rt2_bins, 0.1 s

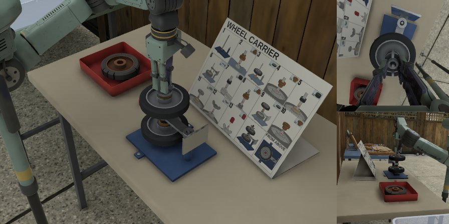R 390 -453 224, 0 0 -100, -100 7 0, 23. Base. Camera -391 -926 915, 65 38 -66, 51 -86 0

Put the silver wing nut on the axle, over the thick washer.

0 128 128 128 128 128 126 254 128 128 128
